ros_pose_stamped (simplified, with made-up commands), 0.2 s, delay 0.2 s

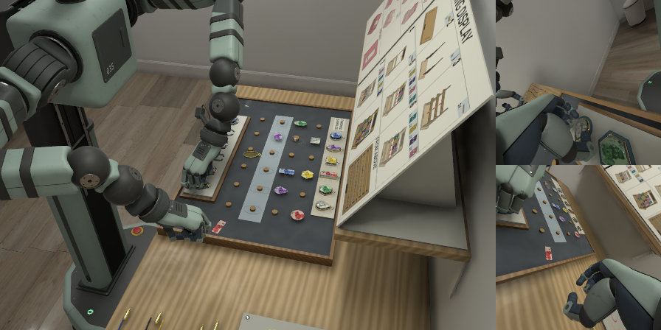R 416 -336 84, 1 -1 -100, 91 41 0, 8, tips 15 25 91, 15 54 91, 5 36 62, -8 34 56. L 359 -130 38, 0 5 -100, 42 91 4, 16, tips 14 -19 91, 14 -59 92, 5 -36 62, -8 -33 55. Base. Camera 705 -895 805, -21 73 -65, 97 26 -3
right_pose: {position: {x: 0.4165, y: -0.3361, z: 0.0841}, orientation: {x: 0.545, y: 0.838, z: -0.001, w: 0.005}}
right_gripper: {position: 0.0077}
right_thumb: {thumb_x: 0.0148, thumb_y: 0.0249, thumb_z: 0.0908}
right_index: {index_x: 0.0147, index_y: 0.0538, index_z: 0.0914}
right_middle: {middle_x: 0.0055, middle_y: 0.0365, middle_z: 0.0623}
right_ring: {ring_x: -0.0082, ring_y: 0.0336, ring_z: 0.0558}
left_pose: {position: {x: 0.3589, y: -0.1298, z: 0.0382}, orientation: {x: -0.214, y: -0.976, z: -0.023, w: 0.006}}
left_gripper: {position: 0.0159}
left_thumb: {thumb_x: 0.0141, thumb_y: -0.0192, thumb_z: 0.0909}
left_index: {index_x: 0.0140, index_y: -0.0590, index_z: 0.0918}
left_middle: {middle_x: 0.0055, middle_y: -0.0363, middle_z: 0.0622}
left_ring: {ring_x: -0.0084, ring_y: -0.0334, ring_z: 0.0548}
base: {forward: 0.0000, left: 0.0000, turn_left: 0.000}

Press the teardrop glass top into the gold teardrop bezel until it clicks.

right_pose: {position: {x: 0.4163, y: -0.3362, z: 0.0841}, orientation: {x: 0.545, y: 0.838, z: -0.001, w: 0.005}}
right_gripper: {position: 0.0079}
right_thumb: {thumb_x: 0.0148, thumb_y: 0.0247, thumb_z: 0.0908}
right_index: {index_x: 0.0152, index_y: 0.0541, index_z: 0.0915}
right_middle: {middle_x: 0.0051, middle_y: 0.0364, middle_z: 0.0623}
right_ring: {ring_x: -0.0082, ring_y: 0.0336, ring_z: 0.0559}
left_pose: {position: {x: 0.3632, y: -0.1301, z: 0.0490}, orientation: {x: -0.214, y: -0.977, z: 0.001, w: -0.002}}
left_gripper: {position: 0.0038}
left_thumb: {thumb_x: 0.0147, thumb_y: -0.0292, thumb_z: 0.0909}
left_index: {index_x: 0.0146, index_y: -0.0529, index_z: 0.0918}
left_middle: {middle_x: 0.0055, middle_y: -0.0363, middle_z: 0.0623}
left_ring: {ring_x: -0.0084, ring_y: -0.0334, ring_z: 0.0558}
base: {forward: -0.0001, left: 0.0000, turn_left: 0.000}
